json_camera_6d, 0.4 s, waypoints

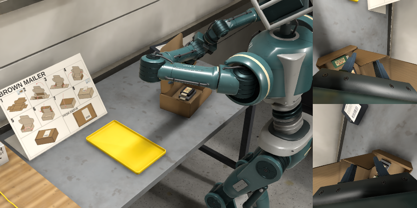R 171 -235 1913, -53 47 70, 83 43 35, 50. L 55 -124 1764, -50 44 75, -35 -89 28, 50. Base. Camera 1120, -1 -81 -59
{"right": {"position": [0.171, -0.235, 1.913], "rotation": [0.136, -0.774, 0.619, 0.835, 0.425, 0.349], "gripper": 0.050}, "left": {"position": [0.055, -0.124, 1.764], "rotation": [-0.792, 0.125, -0.597, -0.354, -0.891, 0.283], "gripper": 0.050}, "base": [0.000, 0.000, 0.000]}

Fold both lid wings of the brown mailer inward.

{"right": {"position": [0.172, -0.237, 1.915], "rotation": [0.068, -0.777, 0.625, 0.830, 0.392, 0.397], "gripper": 0.090}, "left": {"position": [0.052, -0.123, 1.762], "rotation": [-0.831, 0.097, -0.548, -0.306, -0.903, 0.303], "gripper": 0.090}, "base": [0.000, 0.000, 0.000]}
